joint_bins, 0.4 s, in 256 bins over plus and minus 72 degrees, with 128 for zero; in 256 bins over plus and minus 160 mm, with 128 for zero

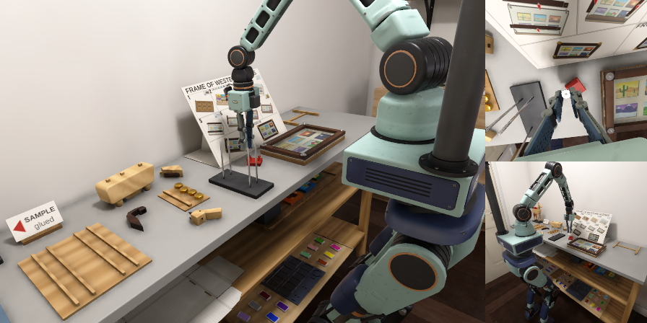R joints 18 40 23 105 -23 39 11, 516 -1 84, 0 0 -100, 12 -99 0, 18. Torso joints 383. Base. Camera -167 747 477, 63 -66 -41, -74 -66 -6

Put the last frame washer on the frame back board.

153 123 129 137 126 124 111 1 128 128 128 128
